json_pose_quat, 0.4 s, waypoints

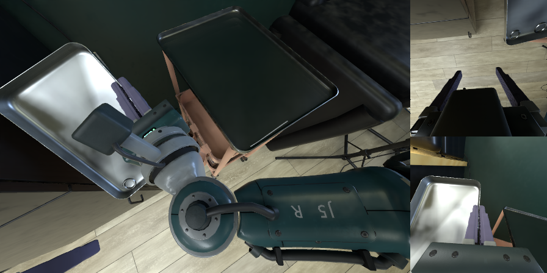R 354 14 856, 98 15 -14, 17 -98 14, 2. L 160 200 800, 0 0 -100, 0 -100 0, 80. Camera 148 -28 1040, 32 -18 -93, -49 -87 0
{"right": {"position": [0.354, 0.014, 0.856], "rotation": [0.003, -0.748, -0.110, -0.654], "gripper": 0.002}, "left": {"position": [0.160, 0.200, 0.800], "rotation": [0.000, -1.000, 0.000, 0.000], "gripper": 0.080}}

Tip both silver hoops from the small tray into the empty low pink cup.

{"right": {"position": [0.355, 0.014, 0.768], "rotation": [0.005, -0.749, -0.109, -0.654], "gripper": 0.000}, "left": {"position": [0.160, 0.200, 0.712]}}
